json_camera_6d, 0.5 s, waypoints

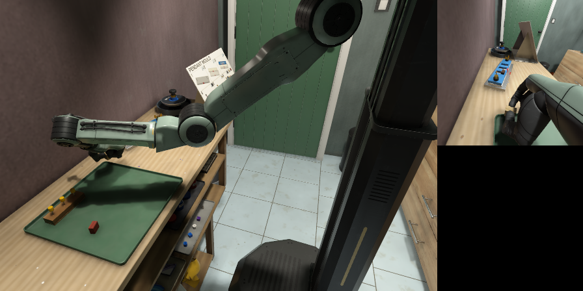R -402 38 946, -31 61 73, 68 -40 62, 1, tips 22 41 128, 24 69 131, 8 53 76, -13 51 67. Base. Camera 585, -2 -84 -54
{"arm": {"position": [-0.402, 0.038, 0.946], "rotation": [-0.669, -0.686, 0.287, 0.676, -0.400, 0.620], "gripper": 0.001, "thumb": [0.022, 0.041, 0.128], "index": [0.024, 0.069, 0.131], "middle": [0.008, 0.053, 0.076], "ring": [-0.013, 0.051, 0.067]}, "base": [0.000, 0.000, 0.000]}

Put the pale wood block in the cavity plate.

{"arm": {"position": [-0.379, -0.045, 0.976], "rotation": [-0.881, -0.471, -0.049, 0.239, -0.533, 0.811], "gripper": 0.000, "thumb": [0.023, 0.051, 0.124], "index": [0.026, 0.059, 0.125], "middle": [0.008, 0.053, 0.075], "ring": [-0.013, 0.051, 0.067]}, "base": [0.000, 0.000, 0.000]}
